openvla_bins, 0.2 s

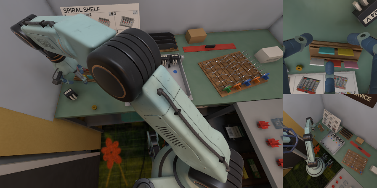R -315 -79 563, 2 42 91, -85 -46 24, 65, tips 0 -41 146, 35 21 146, -35 20 146. Base. Camera 602, 0 -43 -90

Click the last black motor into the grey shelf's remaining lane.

92 149 125 128 137 153 117 128 128 128 128 128 128 128 128 128 128 128 128
